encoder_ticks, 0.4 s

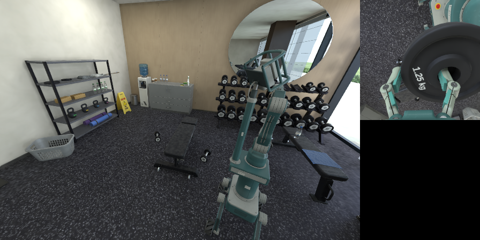R joints 3 -16 105 0 92 -81, 313 -18 1211, -1 0 -100, -98 21 1, 52. Base. Camera -1059 171 1642, 79 43 -44, 49 -87 3
2088,1869,3241,2046,3090,1125,52,0,0,2048

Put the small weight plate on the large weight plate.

2089,1875,3230,2048,3105,1124,42,-24,-4,2057
